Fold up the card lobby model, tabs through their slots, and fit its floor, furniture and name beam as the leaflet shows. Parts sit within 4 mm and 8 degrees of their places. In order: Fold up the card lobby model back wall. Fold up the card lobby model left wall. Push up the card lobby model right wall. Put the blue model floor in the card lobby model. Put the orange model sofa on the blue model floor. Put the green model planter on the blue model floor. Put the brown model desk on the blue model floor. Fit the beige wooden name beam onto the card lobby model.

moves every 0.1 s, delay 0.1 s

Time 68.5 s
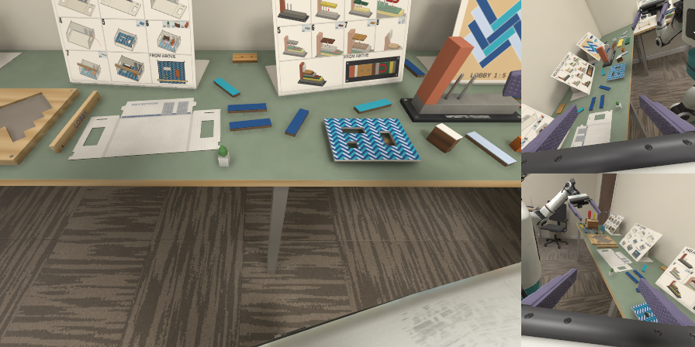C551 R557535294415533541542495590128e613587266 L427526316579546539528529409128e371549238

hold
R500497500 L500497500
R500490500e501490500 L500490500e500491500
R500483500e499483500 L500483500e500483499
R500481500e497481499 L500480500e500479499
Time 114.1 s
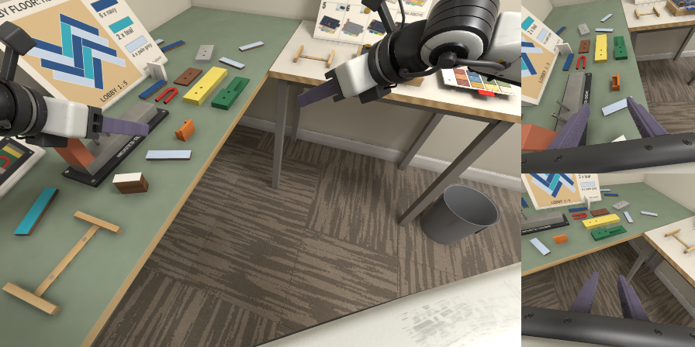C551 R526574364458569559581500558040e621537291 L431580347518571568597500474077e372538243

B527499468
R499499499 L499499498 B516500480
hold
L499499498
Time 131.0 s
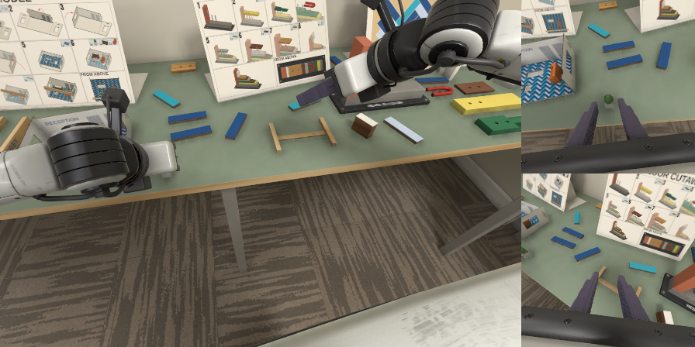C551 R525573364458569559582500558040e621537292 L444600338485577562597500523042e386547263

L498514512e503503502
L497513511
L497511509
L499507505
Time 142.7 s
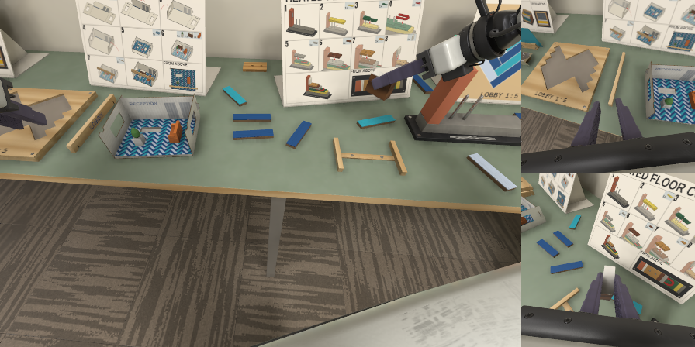C551 R569576383458571557580500559021e630536277 L379580351481577561595500530032e370537239

B519501577
L499500499 B519501580
R499499500 B519502581
B519502580
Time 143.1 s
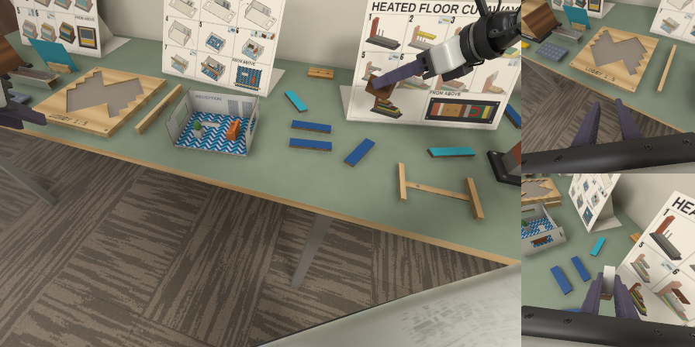C551 R569576383458571557580500559021e630536277 L379580351481577561595500530032e370537238

B519501578
B518501575
R501500500 B517501572
L500501500 B516501568
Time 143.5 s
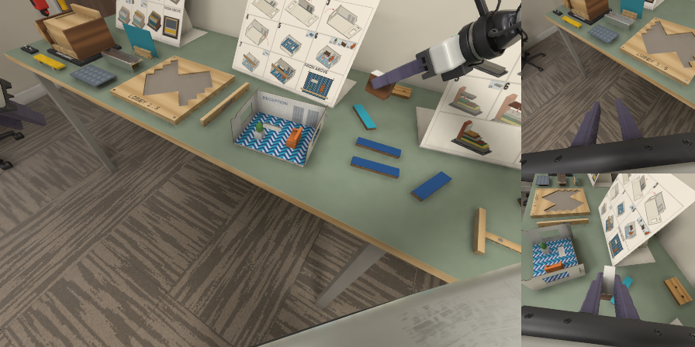C551 R569576383458571557580500559021e630536277 L379580351481577561595500530032e370537238

B515501562
B514501556
B512501549
R501500499 L500499501 B510500541
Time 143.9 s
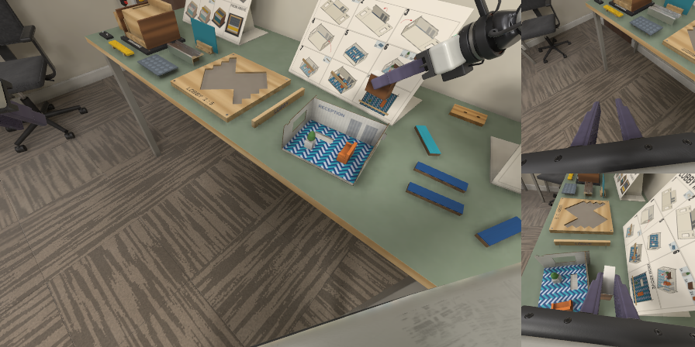C551 R569576383458571557580500559021e630536277 L379580351481577561595500530032e370537238

L501499501 B508500533
B506500525
B503500516
R501499499 L501500501
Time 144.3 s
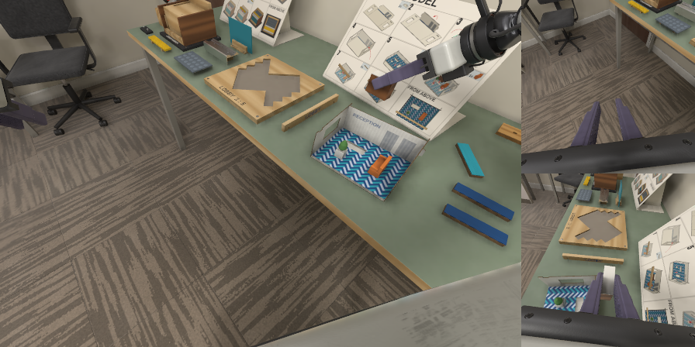C551 R570576383458571557581500559021e630536277 L379580351481577561595500530032e370537239

R502499499
hold
hold
hold
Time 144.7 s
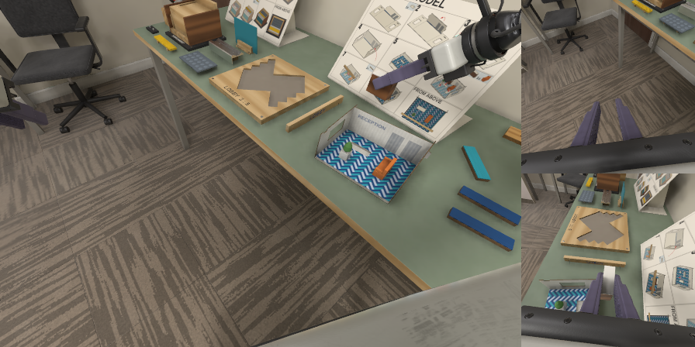C551 R570576382458571557580500559021e630536277 L379580352481577561595500530032e370537239

hold
R496509490501498497500
R491520479502496494500
R489527471503495492500
R488530467503494491500
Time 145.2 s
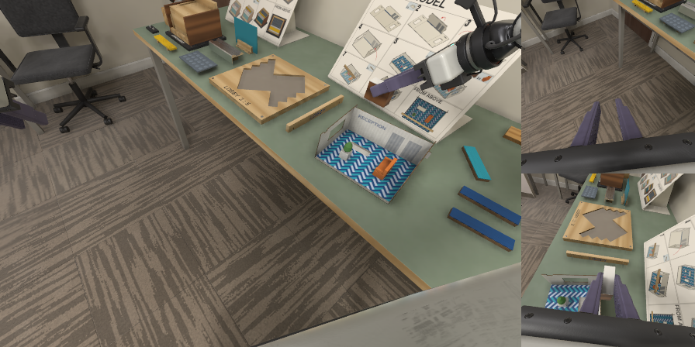C551 R568580378460572557579495561021e631536274 L379580352481577561595500530032e370537239

R487534469503493490500
R489536474503493490500
R493531484503494492500
R497523494502496494500
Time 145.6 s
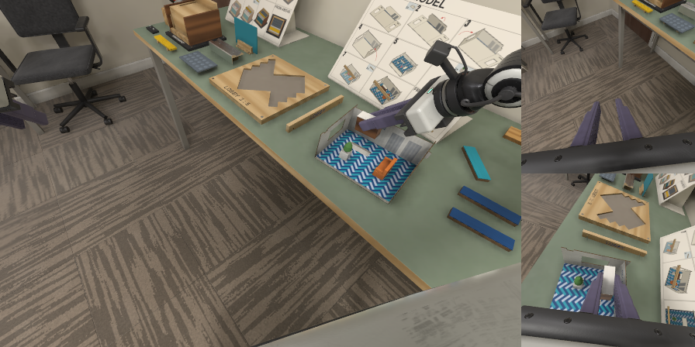C551 R563595365466574557571480568021e633536268 L379580352481577561595500530032e370537239

R499513499
hold
hold
R500499500
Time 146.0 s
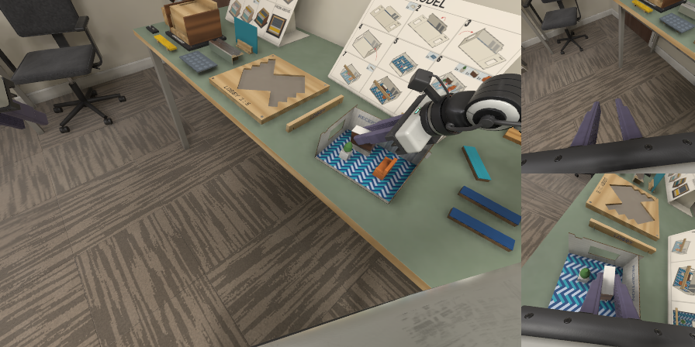C551 R562601363467575557567475570021e633536269 L379580352481577561595500530032e370537239

R500500500
R500505500
R501510500500500499500
R501510500
R500508500
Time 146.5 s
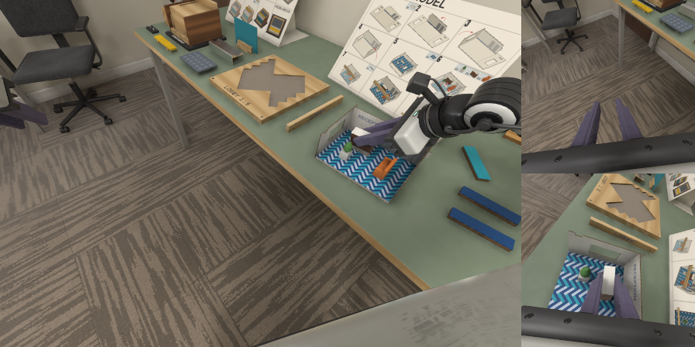C551 R562603364468575558567475570021e633537270 L379580352481577561595500530032e370537239

R497504500499500501500
R496502501499500502500
R497501501497500505500
R500501501495500509500
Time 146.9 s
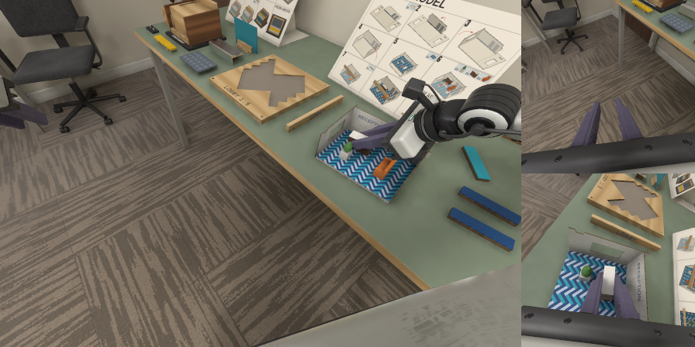C551 R561605364467575557567476570021e632537271 L379580352481577561595500530032e370537239

R503501502495500513500
R503502502495500514500
R503503502496500510500
R502503501497500506500
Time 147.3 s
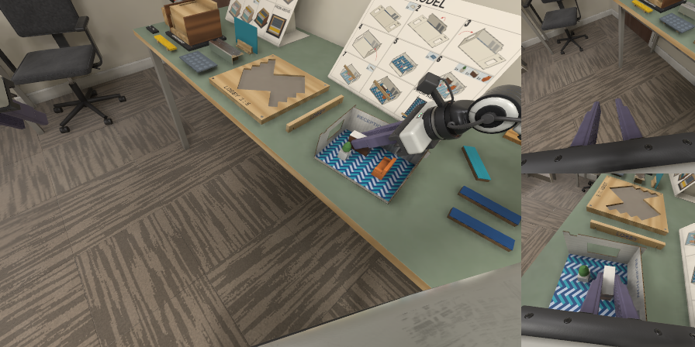C551 R562606364454573551570494572021e633537269 L379580352481577561595500530032e370537239

hold
hold
hold
R500502500499500500511
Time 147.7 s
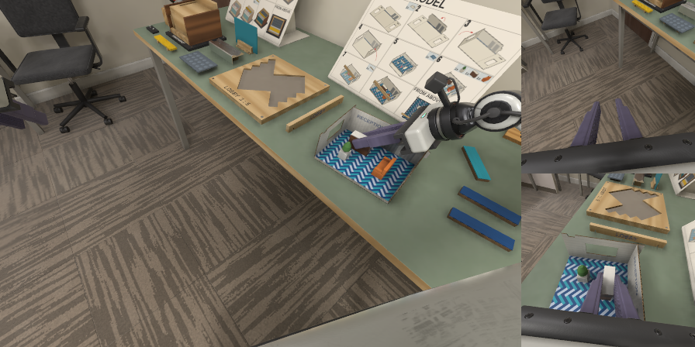C551 R562606365450571549570500572021e633537269 L379580352481577561595500530032e370537239

hold
hold
hold
hold
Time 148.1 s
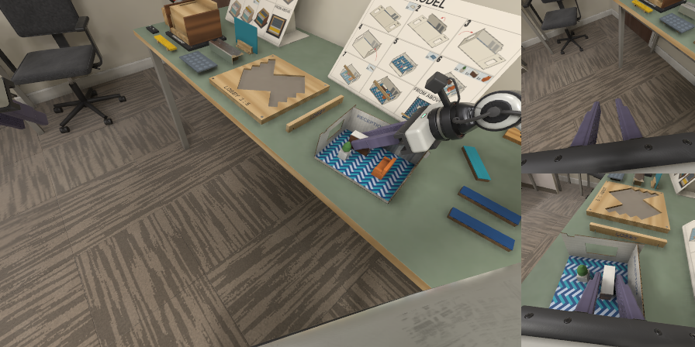C551 R563607365449571549570500572032e633537270 L379580352481577561595500530032e370537239

hold
R500495500500504500500
R500486501499512500500
R499478503499517500500
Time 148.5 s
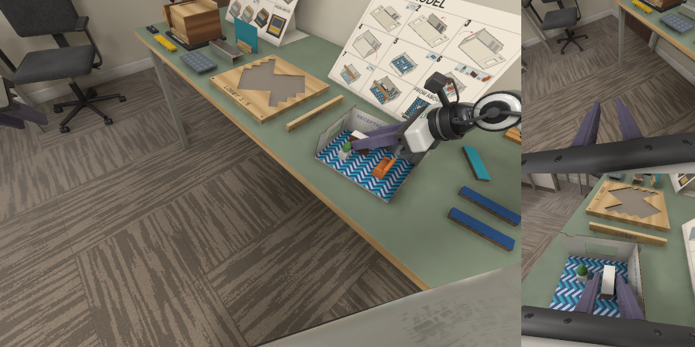C551 R562606365451571550571501570032e633537269 L379580352481577561595500530032e370537239

R497476505499518500500
R494476508499519500500
R492475511499519500500
R491474513499519500500
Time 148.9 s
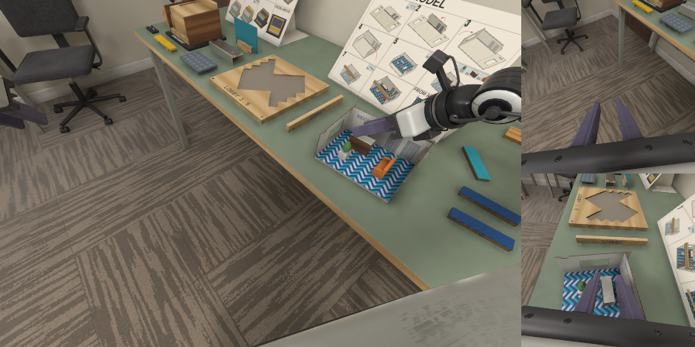C551 R561596367466572560587501549032e633537270 L379580352481577561595500530032e370537239

R490475514499520500500
R488479514499520500500e482505536
R488484514499519500500e480503536
R488490515499519500500e475502538
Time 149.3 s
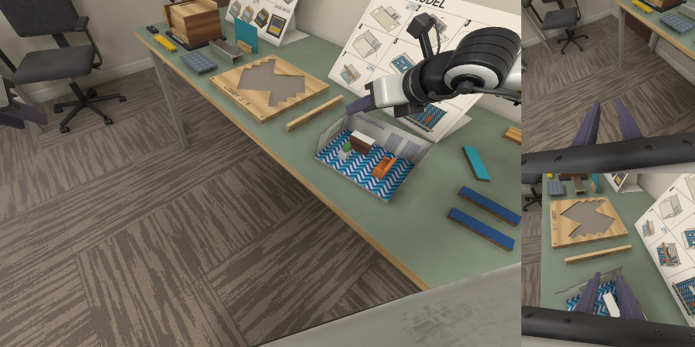C551 R556586373484573566598502521032e627539283 L379580352481577561595500530032e370537239

R487496516499519500500e471505538
R485499518499519500500
R484500519499519500500
R484501518500519499500
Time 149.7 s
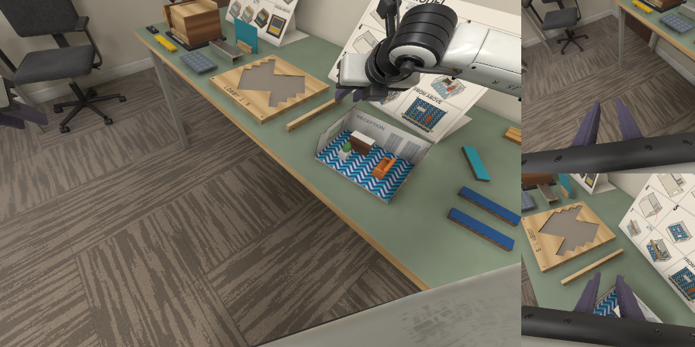C551 R551583380503575567600502492032e614541299 L379580352481577561595500530032e370537239

R486502515500519499500
R488505512499518500500
R490508511499518500500
R490514512500519500500
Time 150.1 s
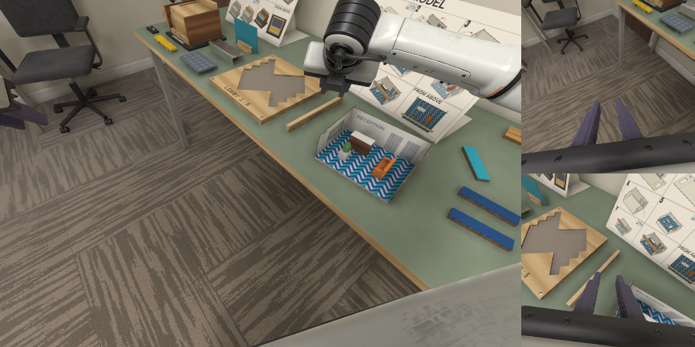C551 R544584387522575562593501464032e596543312 L379581352481577561595500530032e370537239

R489519512500519500500
R489523512499518500500
R488527512499518500500e456505510
R489526511499517500500e456500508
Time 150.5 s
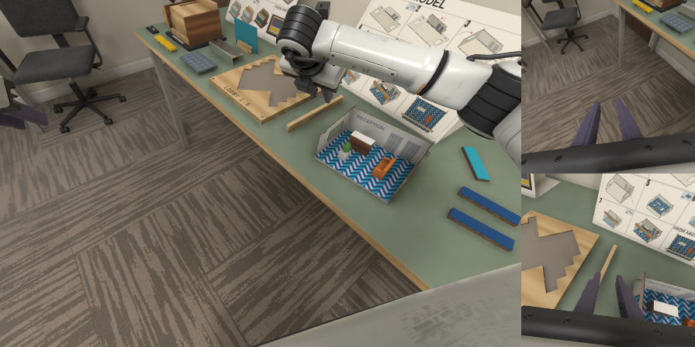C551 R540592392539576552579501439032e578546319 L379581352481577561595500530032e370537239

R491521509500515500500e460499505
R495513506500511500500
R498506503
hold
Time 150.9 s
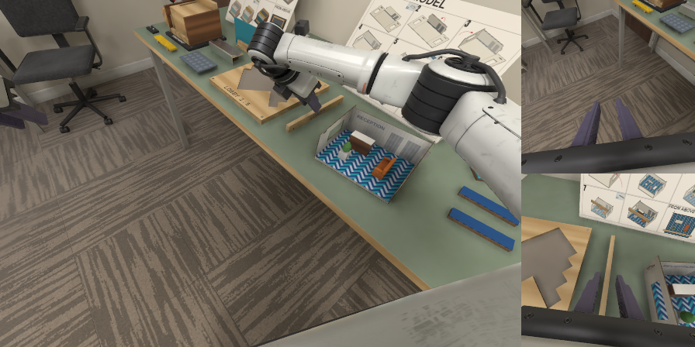C551 R536601396550577540563499422032e560546321 L379580352481577561595500530032e370537239

hold
hold
R506507504501500500497
R512514509500500500497
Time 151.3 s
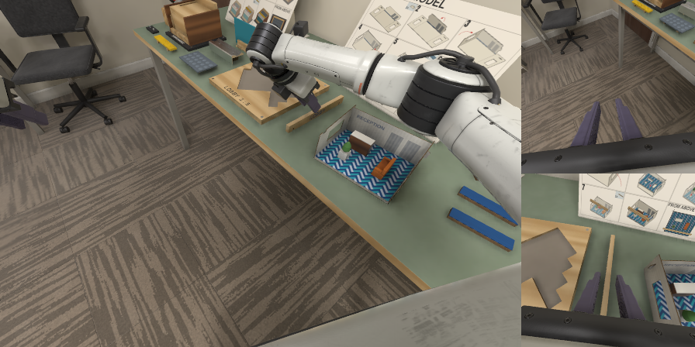C551 R536601396550577540563500422032e560546321 L379581352481577561595500530032e370537239

R513516510
R511514509
R510512508
R509511507
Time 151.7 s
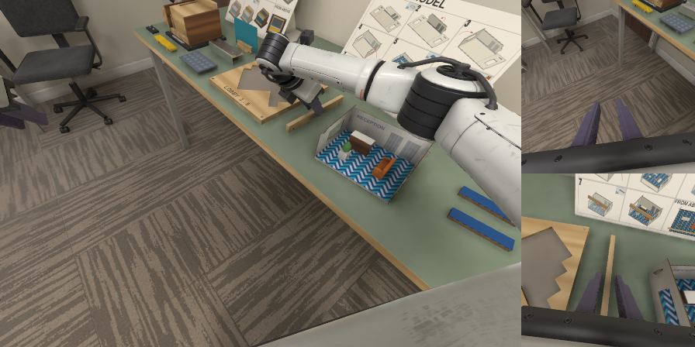C551 R541608400550577540562499422029e561549321 L379581352481577561595500530032e370537239

R505508504
R501505501
R499504500
R499503500
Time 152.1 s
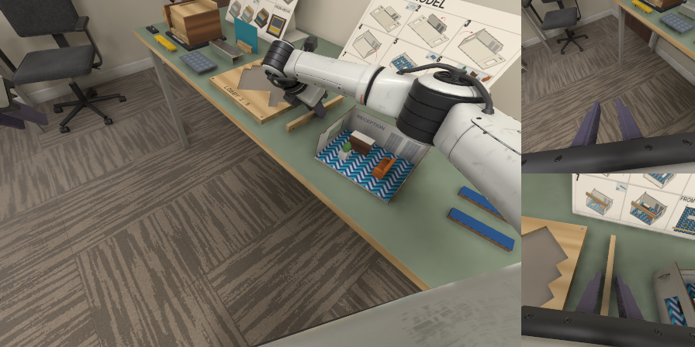C551 R544611402550577540563499422029e561550321 L379581352481577561595500530032e370537239

R500503500
hold
hold
R500503500500500500471
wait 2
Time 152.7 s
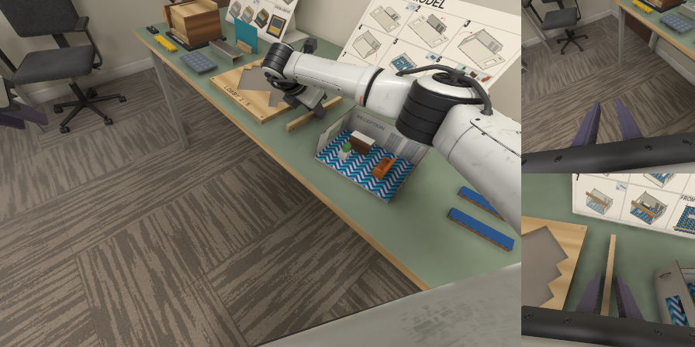C551 R543612402551576541563500422029e561551321 L379580352481577561595500530032e370537239

hold
hold
hold
R501497501500496501500
R500486500500489501500
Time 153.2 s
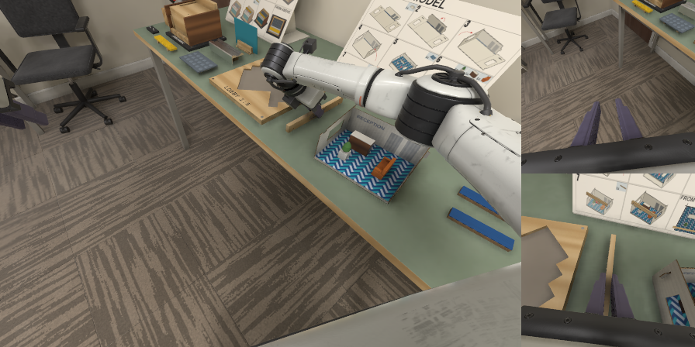C551 R543612402551576541563500422011e561551321 L379580352481577561595500530032e370537239

R501475498500485500500
R501471494499484500500
R502473489499483500500
R503473486500482500500
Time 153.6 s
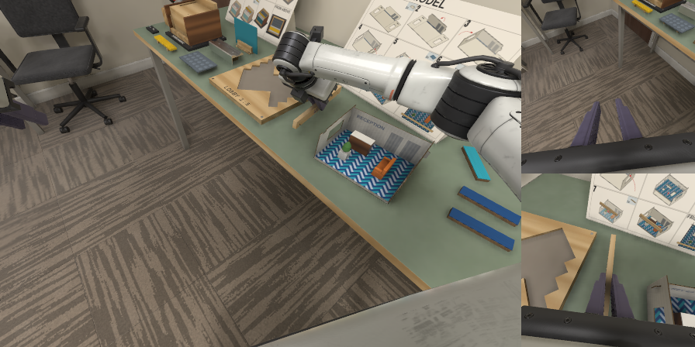C551 R543603400541576550577500436011e574547320 L379580352481577561595500530032e370537239

R503473483500483500500
R503473480499483500500
R504475479499483500500
R505479479499483500500
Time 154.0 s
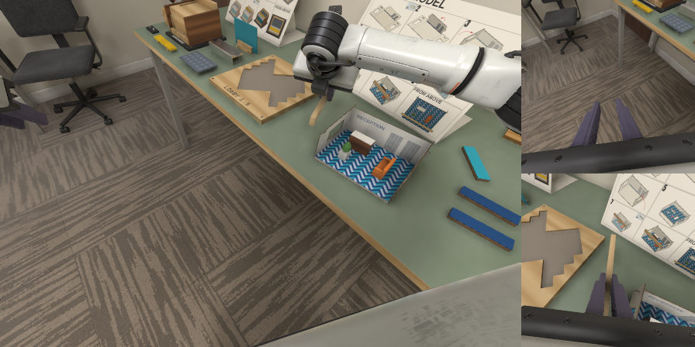C551 R545591393526576559591500459011e592542315 L379581352481577561595500530032e370537239

R504484479500483500500
R504489478500482500500
R504494476499482500500
R505498474499483500500
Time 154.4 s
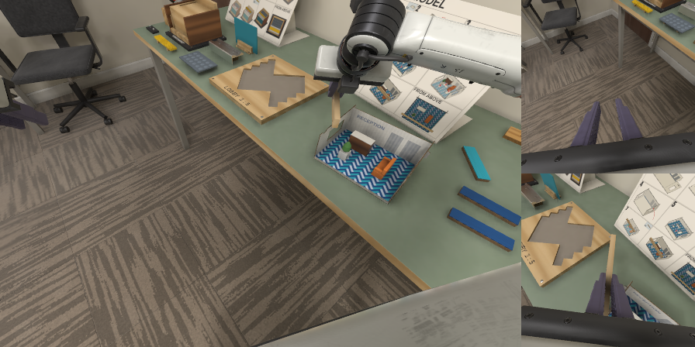C551 R547583383509576564599500485011e607539306 L379581352481577561595500530032e370537239

R505500472500483500500
R506501470500483500500
R506500470499482500500
R505500470499482500500
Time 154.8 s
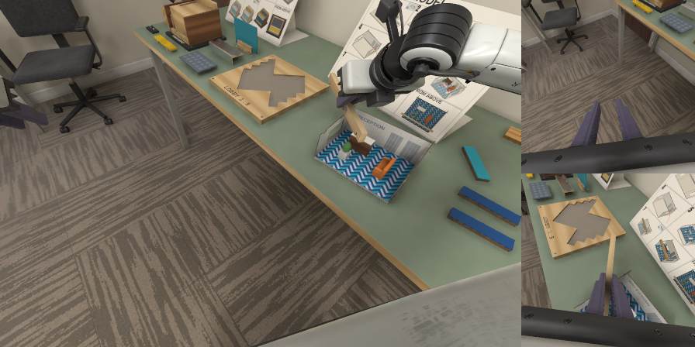C551 R549583371492576565599500512011e620538293 L379581352481577561595500530032e370537239

R505500470500483500500
R506500470500483500500
R506500469499482500500
R506501469499482500500
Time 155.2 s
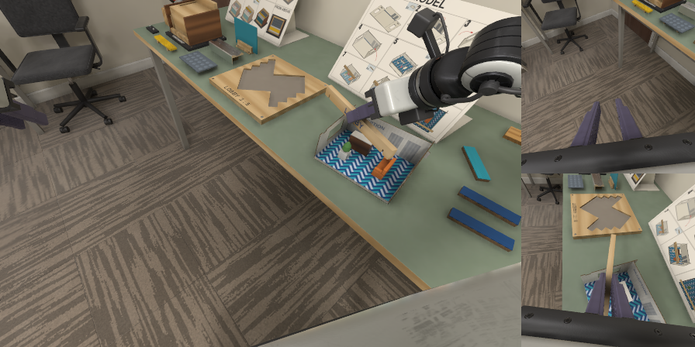C551 R551583357476576560593499538011e630536276 L379581352481577561595500530032e370537239

R505504472499482500500
R504509478499482500500
R502514486500484500500
R501517493500486500500e503501491
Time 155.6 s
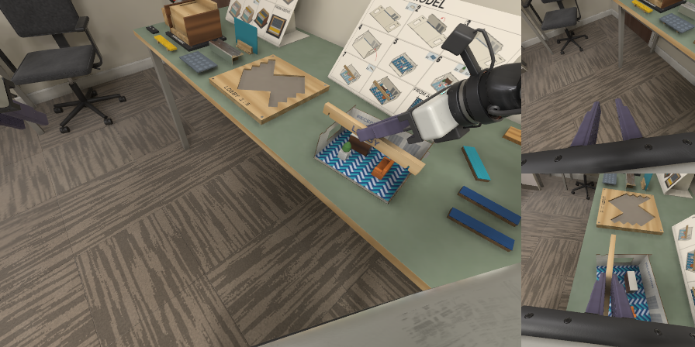C551 R554585345461577551579500562011e635534260 L379580352481577561595500530032e370537239

R501514498500490500500e501503498
R500506500
hold
hold
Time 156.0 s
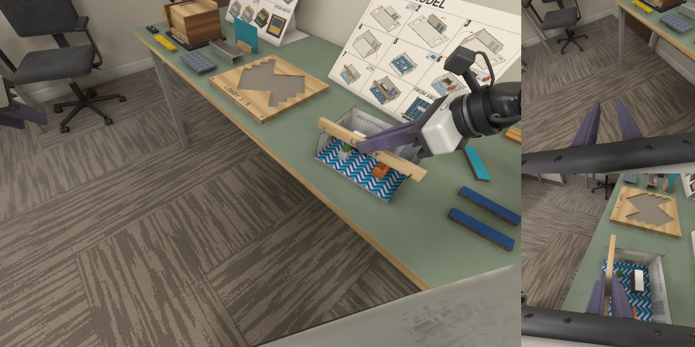C551 R554590344453576545569500572011e636534258 L379580352481577561595500530032e370537239

hold
R500502500
R501504501499500501500
R501505501
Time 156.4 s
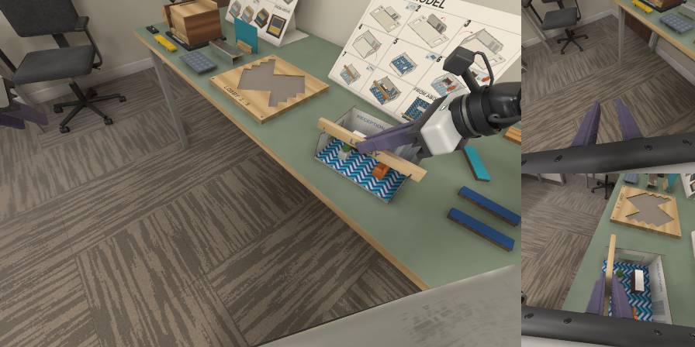C551 R554590344454577545569500572011e636534258 L379581352481577561595500530032e370537239

R500506500
R500506500
R500506500
R500507500
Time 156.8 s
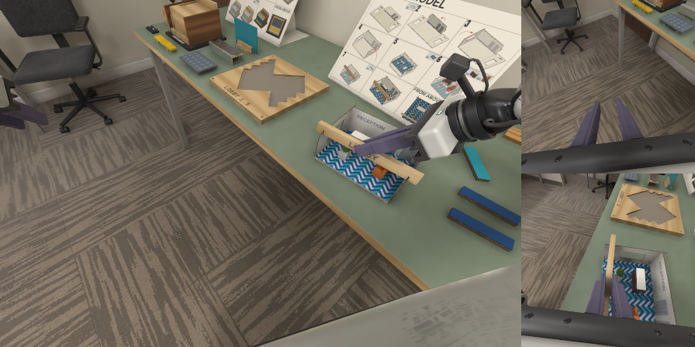C551 R554593344453576544569501572011e636534258 L379581352481577561595500530032e370537239

R500508500
R500505500
hold
hold
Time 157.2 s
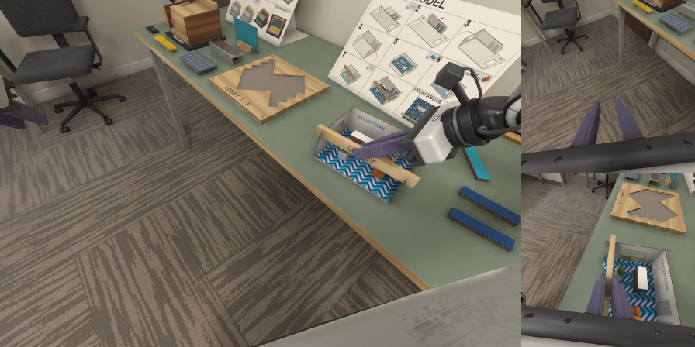C551 R554595344453576544569501572011e636534259 L379581352481577561595500530032e370537239

R501501500499500500540
R501501500499500500540
R501501500500500499540
R500501500500500499540
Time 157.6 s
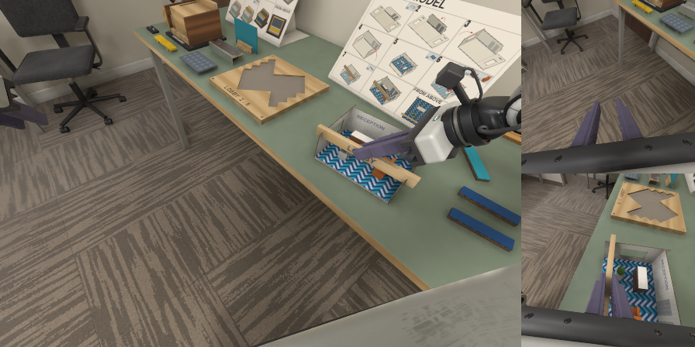C551 R554595344452576544569501572011e636534259 L379581352481577561595500530032e370537239

R500501500500500500540
R500500500500500500539
hold
hold
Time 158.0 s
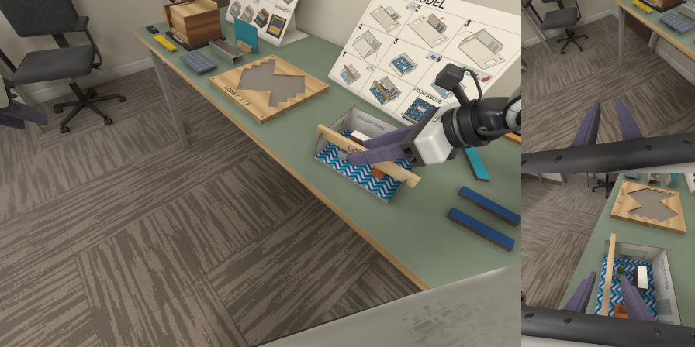C551 R554596344453576544569501572051e636534259 L379581352481577561595500530032e370537239

hold
hold
R500498500
R500486498500497500500
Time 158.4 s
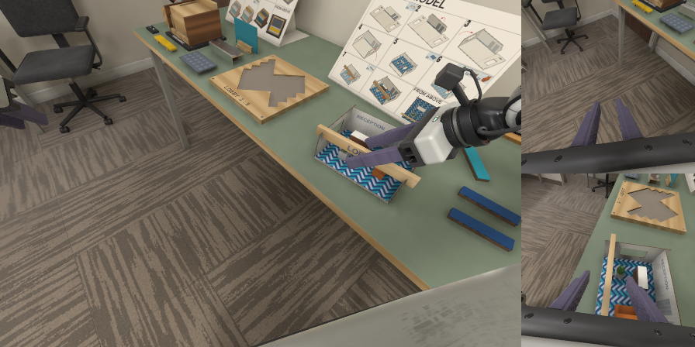C551 R554596344453576544569501572075e636534259 L379581352481577561595500530032e370537239

R500473493500493500500
R500466482500490500500
R500466470500489500500
R500467463500489500500
